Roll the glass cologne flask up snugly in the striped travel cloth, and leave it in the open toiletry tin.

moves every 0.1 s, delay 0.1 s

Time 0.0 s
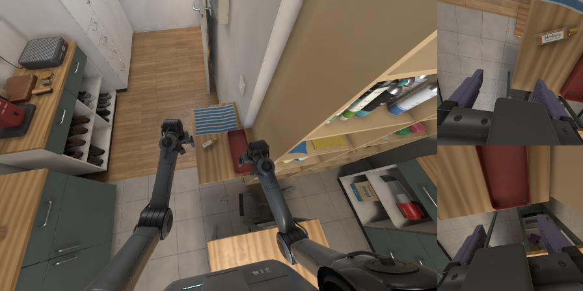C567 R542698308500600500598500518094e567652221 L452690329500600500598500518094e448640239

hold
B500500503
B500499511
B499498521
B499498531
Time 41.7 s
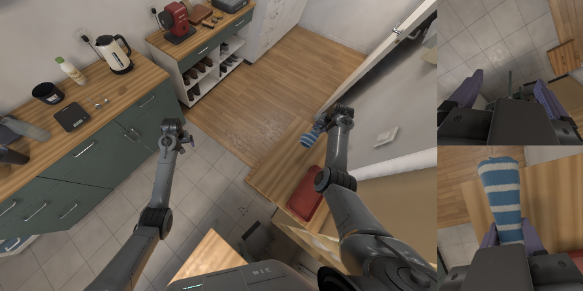C567 R649691361518596520575500434042e598626270 L452688329500600500598500519094e448639239

R500484500e500480500 L500485500e500481499
R500491500e500483500 L500491500e500484499
L500497500
hold
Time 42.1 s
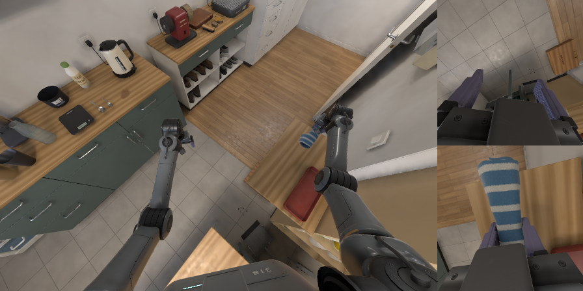C567 R649694361518596520575500433042e598626270 L452690329500600500598500518094e448640239

hold
hold
hold
hold
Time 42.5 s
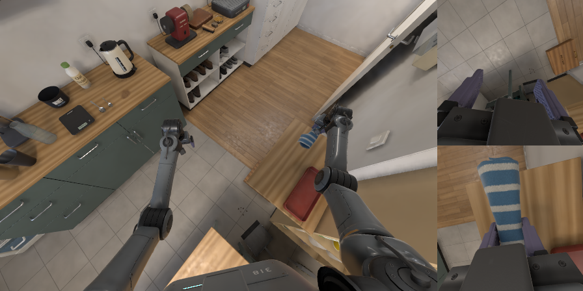C567 R649693361518596520575500434042e598626270 L452690329500600500598500519094e448640239

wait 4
R496500487500500499500
R491501472
R486505456499500499500
R484504447498500498500
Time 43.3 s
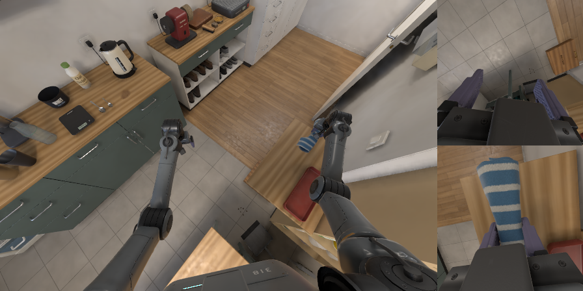C567 R646694349519596520575499434042e594637258 L452690329500600500598500519094e448640239

R484504442497500497500
R484504440498500497500
R486504440498500498500
R488505440497500498500
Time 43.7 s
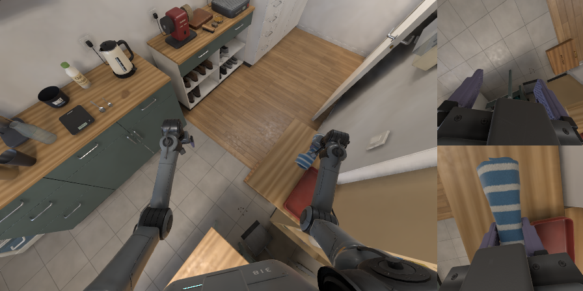C567 R639696323523596516575493434042e587648232 L452690329500600500598500519094e448640239

R490505440497500497500
R492505439497501497500
R494506439497500497500
R497506439497500496500
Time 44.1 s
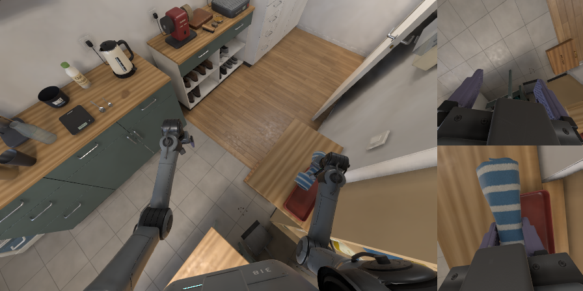C567 R635699295528595512574487434042e580650207 L452690329500600500598500519094e448640239

R501506442497500496500
R504506447497500497500
R504505460498500498500
R504503473498500498500
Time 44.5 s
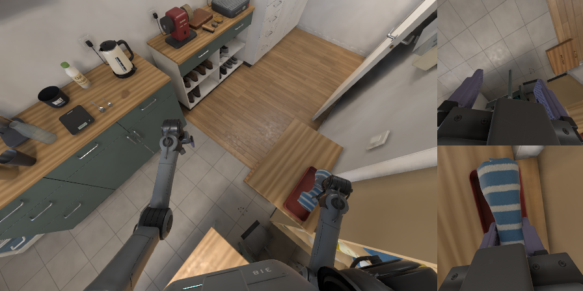C567 R636702273532594509573481435042e574647189 L452690329500600500598500519094e448640239

R502501487
hold
R500500501
hold
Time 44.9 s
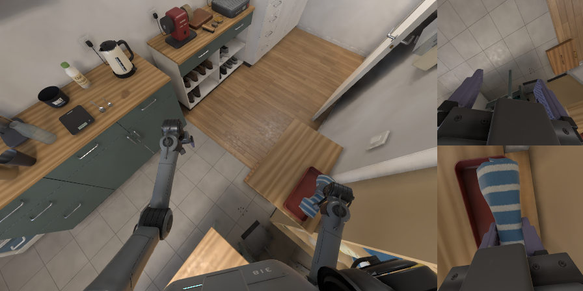C567 R637702269533594507573479435042e574646186 L452690329500600500598500519094e448640239

hold
hold
hold
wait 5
R498510501
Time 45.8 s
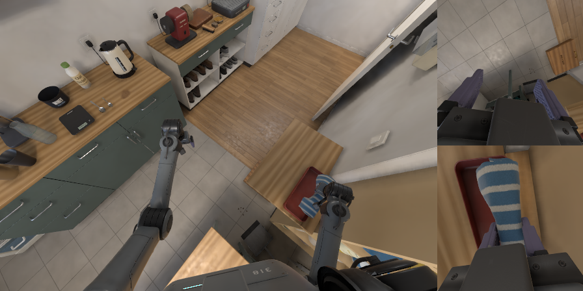C567 R637702269533594507573479435042e574646186 L452690329500600500598500519094e448640239

R496521503
R495527504
R494528506501500500500
R492526507502501502500
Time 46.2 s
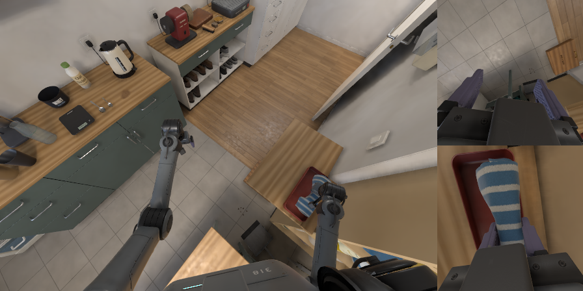C567 R635712271533594507573479435042e578645187 L452690329500600500598500519094e448640239

R491523507502500503500
R492519507503500503500
R494516506503500503500
R495513505503500503500e493503507
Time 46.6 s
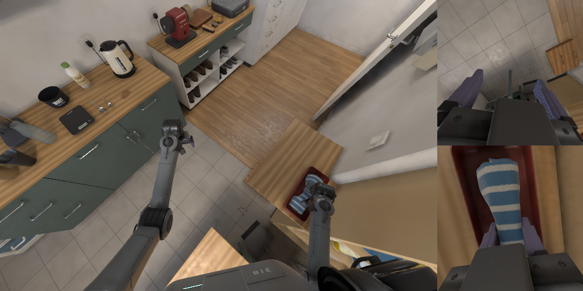C567 R632722274530595511573485434042e573647191 L452690329500600500598500519094e448640239

R496511504503500503518
R498506501502500502500
hold
hold
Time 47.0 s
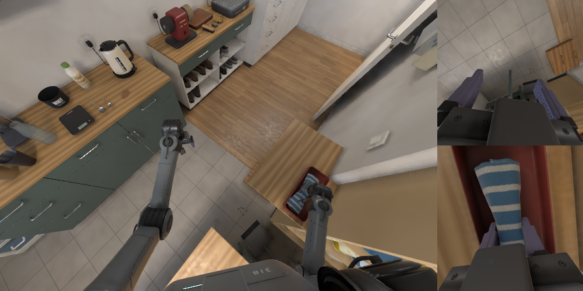C567 R630725275526595514574490434043e571648192 L452690329500600500598500519094e448640239

hold
R500500500
hold
hold
R500493500
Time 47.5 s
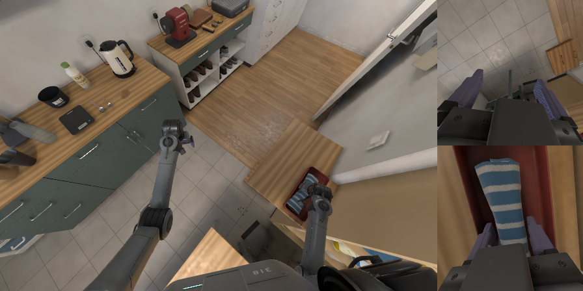C567 R630725275526595514574490434060e571648192 L452690329500600500598500519094e448640239

R499485501
R498476502
R497469502
R497466503
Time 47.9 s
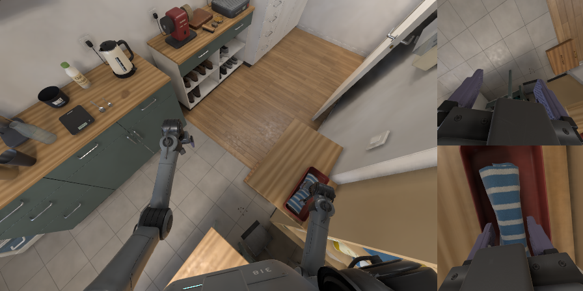C567 R629715276526595514574490433060e569648191 L452690329500600500598500519094e448640239

R497466504
R496470505
R494477505
R495485505
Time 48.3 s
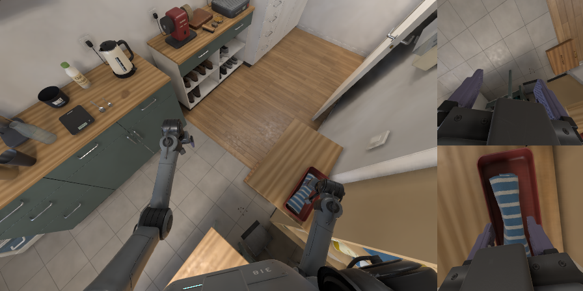C567 R627702277526595514574490434060e567648191 L452690329500600500598500519094e448640239

R497491504
hold
R499499500
hold
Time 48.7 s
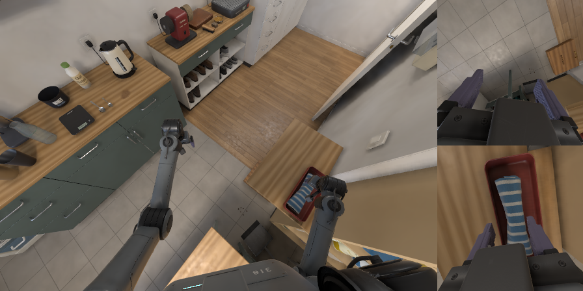C567 R627700279526595514574490434060e568648191 L452690329500600500598500519094e448640239

hold
hold
hold
hold
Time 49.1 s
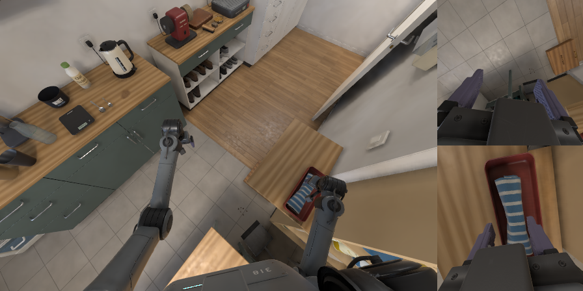C567 R626700278526595514574490434060e568648191 L452690329500600500598500519094e448640239

hold
hold
hold
hold
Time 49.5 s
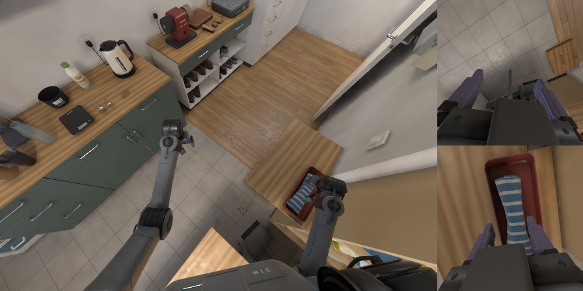C567 R626700278526595514574490434060e568648191 L452690329500600500598500519094e448640239

done
